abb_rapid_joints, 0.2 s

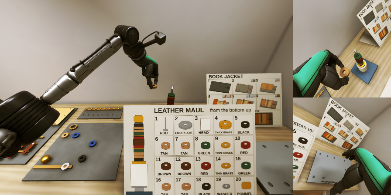R joints 88 110 -54 128 -92 78 -144, 379 -425 251, 0 0 -100, 97 -26 0, 96, tips 15 -12 123, 21 106 124, 4 106 125, -13 107 122, -28 104 102. L joints 95 19 -56 73 68 -84 27, 620 10 271, -8 -15 -99, -92 40 2, 16, tips 15 -25 124, 15 -67 125, 6 -45 63, -10 -43 56, -22 -42 51. Torso joints 228. Base. Camera 158 6 464, 87 6 -49, 7 -100 -1
T_ROB_R: MoveAbsJ [88.5,109.8,-54.5,128.0,-92.3,78.5,-143.9], vmax, fine, tool0;
T_ROB_R: g_MoveTo 96.0;
T_ROB_R: Set_thumb [15.0,-12.0,123.1];
T_ROB_R: Set_index [21.1,105.6,124.2];
T_ROB_R: Set_middle [3.9,106.3,125.3];
T_ROB_R: Set_ring [-12.5,106.7,121.6];
T_ROB_R: Set_little [-28.1,104.4,102.2];
T_ROB_L: MoveAbsJ [94.6,18.8,-55.6,72.9,67.8,-83.8,27.0], vmax, fine, tool0;
T_ROB_L: g_MoveTo 15.6;
T_ROB_L: Set_thumb [14.9,-25.1,123.7];
T_ROB_L: Set_index [15.2,-66.7,125.1];
T_ROB_L: Set_middle [6.1,-44.6,63.3];
T_ROB_L: Set_ring [-9.9,-42.6,56.4];
T_ROB_L: Set_little [-21.9,-42.0,51.1];
Set_torso [227.7];
Set_base [0.0,0.0,0.0];

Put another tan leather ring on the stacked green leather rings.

T_ROB_R: MoveAbsJ [88.5,109.8,-54.4,128.0,-92.2,78.6,-143.9], vmax, fine, tool0;
T_ROB_L: MoveAbsJ [98.7,10.1,-57.9,62.6,63.3,-82.4,31.6], vmax, fine, tool0;
T_ROB_L: g_MoveTo 0.9;
T_ROB_L: Set_thumb [15.4,-32.9,122.0];
T_ROB_L: Set_index [16.0,-59.4,124.1];
T_ROB_L: Set_middle [6.0,-44.8,64.1];
T_ROB_L: Set_ring [-10.0,-42.8,56.3];
T_ROB_L: Set_little [-21.6,-42.0,50.9];
